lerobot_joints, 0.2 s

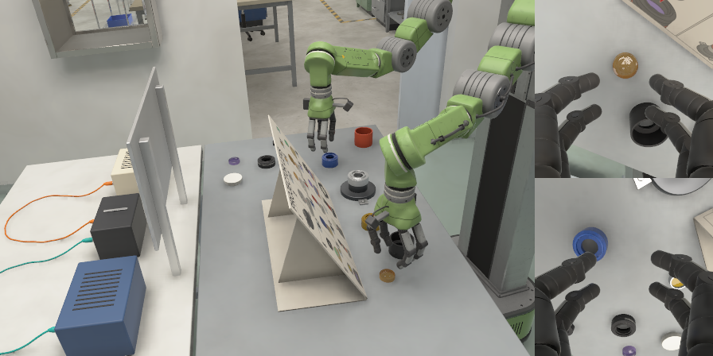R joints -21 21 26 62 127 138 94, 558 -14 955, 0 0 -100, 58 81 0, 53, tips 18 -34 147, 18 35 147, -18 35 147, -18 -35 146. L joints 29 30 26 38 142 115 -135, 568 462 916, 0 0 -100, 37 -93 0, 48, tips 18 32 147, 18 -32 146, -18 -32 146, -18 32 146. Torso joints 806. Base. Camera 983 1182 1625, -17 -83 -53, -96 25 -8
{"right_j1.pos": -21.0, "right_j2.pos": 21.0, "right_j3.pos": 25.6, "right_j4.pos": 61.9, "right_j5.pos": 127.4, "right_j6.pos": 138.3, "right_j7.pos": 94.0, "right_grip.pos": 42, "right_thumb_x.pos": 18.5, "right_thumb_y.pos": -34.1, "right_thumb_z.pos": 146.6, "right_index_x.pos": 18.4, "right_index_y.pos": 34.5, "right_index_z.pos": 146.7, "right_middle_x.pos": -18.4, "right_middle_y.pos": 34.9, "right_middle_z.pos": 146.5, "right_ring_x.pos": -18.4, "right_ring_y.pos": -34.6, "right_ring_z.pos": 146.5, "left_j1.pos": 28.6, "left_j2.pos": 30.2, "left_j3.pos": 26.0, "left_j4.pos": 38.3, "left_j5.pos": 141.8, "left_j6.pos": 115.5, "left_j7.pos": -135.4, "left_grip.pos": 38, "left_thumb_x.pos": 18.4, "left_thumb_y.pos": 32.0, "left_thumb_z.pos": 146.7, "left_index_x.pos": 18.4, "left_index_y.pos": -31.6, "left_index_z.pos": 146.2, "left_middle_x.pos": -18.4, "left_middle_y.pos": -31.6, "left_middle_z.pos": 146.2, "left_ring_x.pos": -18.4, "left_ring_y.pos": 31.7, "left_ring_z.pos": 146.1, "t1.pos": 805.7, "forward.pos": 0.0, "left.pos": 0.0, "turn_left.pos": 0.0}

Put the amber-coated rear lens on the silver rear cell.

{"right_j1.pos": -14.4, "right_j2.pos": 21.2, "right_j3.pos": 25.9, "right_j4.pos": 60.8, "right_j5.pos": 127.7, "right_j6.pos": 137.5, "right_j7.pos": 88.0, "right_grip.pos": 41, "right_thumb_x.pos": 18.4, "right_thumb_y.pos": -34.4, "right_thumb_z.pos": 146.6, "right_index_x.pos": 18.4, "right_index_y.pos": 34.2, "right_index_z.pos": 146.7, "right_middle_x.pos": -18.4, "right_middle_y.pos": 35.1, "right_middle_z.pos": 146.5, "right_ring_x.pos": -18.4, "right_ring_y.pos": -34.7, "right_ring_z.pos": 146.4, "left_j1.pos": 28.6, "left_j2.pos": 30.1, "left_j3.pos": 26.0, "left_j4.pos": 38.3, "left_j5.pos": 141.8, "left_j6.pos": 115.5, "left_j7.pos": -135.4, "left_grip.pos": 38, "left_thumb_x.pos": 18.4, "left_thumb_y.pos": 31.9, "left_thumb_z.pos": 147.0, "left_index_x.pos": 18.4, "left_index_y.pos": -31.9, "left_index_z.pos": 146.2, "left_middle_x.pos": -18.4, "left_middle_y.pos": -31.9, "left_middle_z.pos": 146.2, "left_ring_x.pos": -18.4, "left_ring_y.pos": 32.0, "left_ring_z.pos": 146.2, "t1.pos": 805.7, "forward.pos": -0.1, "left.pos": 0.1, "turn_left.pos": 0.0}
